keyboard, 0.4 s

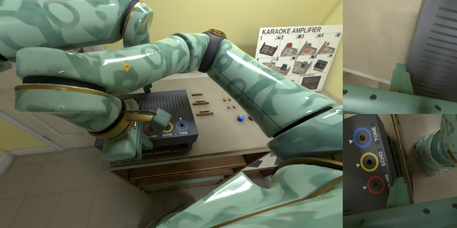R -62 285 135, 26 96 12, 10 10 -99, 0. L -83 266 327, -1 99 15, 12 15 -98, 0. Base. Head -27 50. Camera 1262, 0 77 64, 100 0 0

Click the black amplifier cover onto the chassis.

R> f5 w6 L> a1 f8 w5
